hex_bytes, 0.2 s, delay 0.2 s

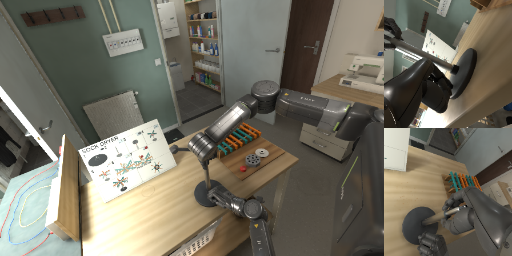R -25 558 529, -1 100 0, 13 0 99, 14, tips 14 33 124, 24 62 125, 6 61 124, -10 43 56, -22 42 51. L -14 737 478, -65 74 19, 37 52 -77, 0, tips 21 -44 80, 17 -48 125, 6 -43 75, -10 -40 66, -22 -38 60. Base. Camera 758, -8 56 82, 99 15 0

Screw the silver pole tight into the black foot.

7FF8057F9800800800FFF7FA7E1812800800800800815808800800800800800800800800800800800800FFF800800800800800800800800800800800800800800800800800800
